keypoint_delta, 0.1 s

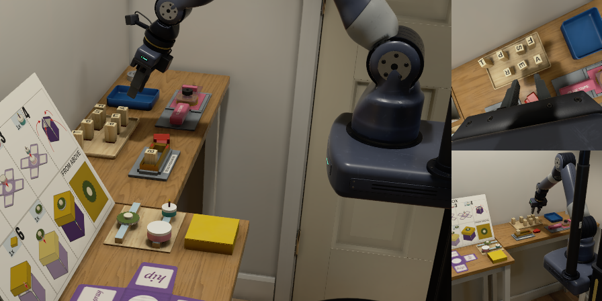R -176 643 1610, -38 92 10, 28 1 96, 33. Base. Camera 763, 2 44 90, 100 -5 0

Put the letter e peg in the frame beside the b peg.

R516509510484489487467488490 B500500500
